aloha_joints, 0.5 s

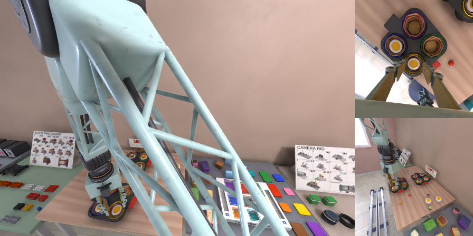R joints -59 36 116 0 27 23, 383 579 924, 0 0 -100, 58 -81 0, 63. Torso joints 136. Base. Camera 71 221 1597, 89 11 -44, 12 -99 0
[-1.022, 0.637, 2.028, 0.004, 0.479, 0.397, 0.36, 0.136, 0.000, 0.000, 0.000]

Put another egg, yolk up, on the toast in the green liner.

[-0.959, 0.611, 2.047, 0.005, 0.486, 0.333, 0.36, 0.136, 0.000, 0.000, 0.000]
